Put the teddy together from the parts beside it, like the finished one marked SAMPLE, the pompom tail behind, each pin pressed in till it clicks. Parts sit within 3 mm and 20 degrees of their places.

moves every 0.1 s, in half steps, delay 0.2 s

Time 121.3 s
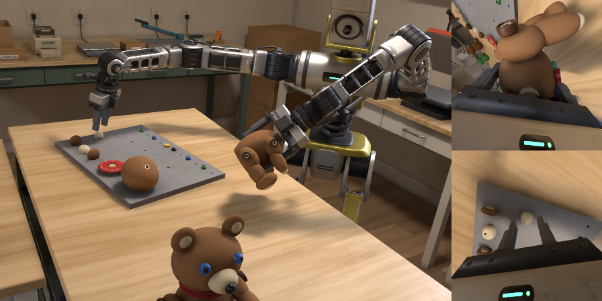C524 R408642597480598506530500595041e475587639 L528619518425566493550548428098e625549553

hold
hold
R500512500
R496526501500502500500
R494536501
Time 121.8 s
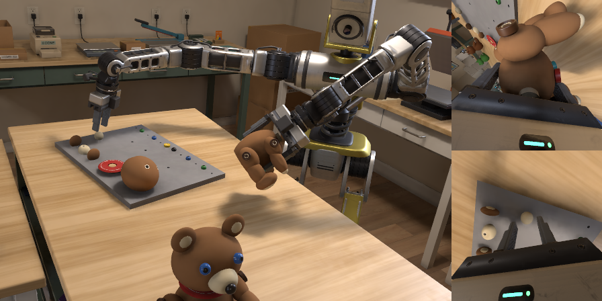C524 R408643597480598506530500595041e475587638 L528619518425566493550548428098e625549553

R495536503
R497526503
R498514500
R500506500
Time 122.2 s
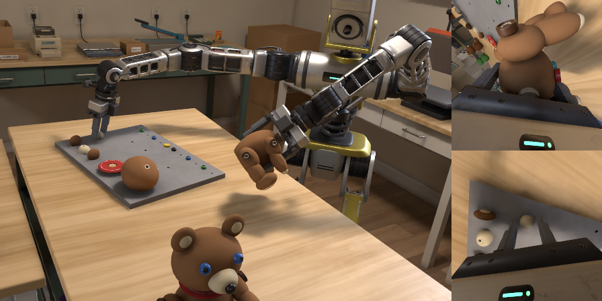C524 R407651597480598506531500595041e475589637 L528619518425566493550548428098e625549553

hold
hold
R500498500500500500460
hold
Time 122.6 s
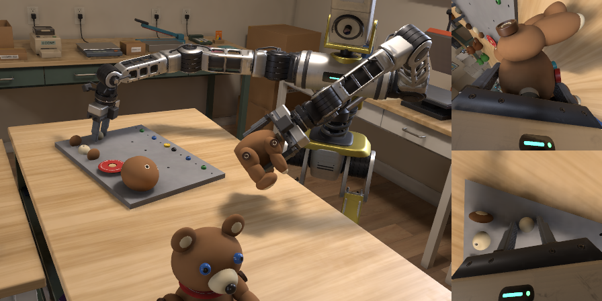C524 R407651597480598506531500595041e475589636 L528619518425566493550548428098e625549553

hold
hold
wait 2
R500496500
R500490500
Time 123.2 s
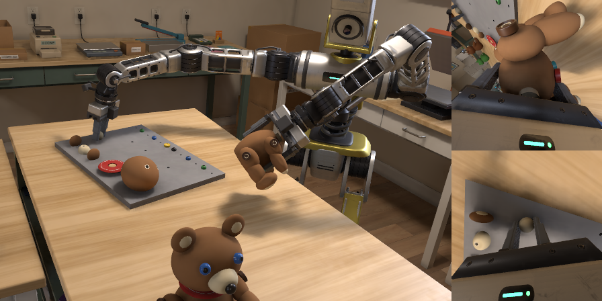C524 R407651597480598506531500595028e475589636 L528619518425566493550548428098e625549553

R500480502
R502472501
R509464496500498498500
R521456486499496496500
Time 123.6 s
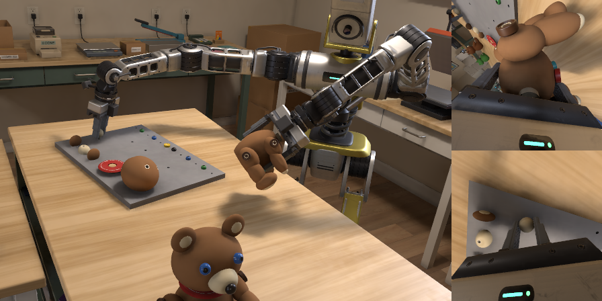C524 R407646597481598506531500595028e475588637 L528619518425566493550548428098e625549553

R545452472496490491500
R569452456492484484500
R591456442490478476500
R607460432487476472500
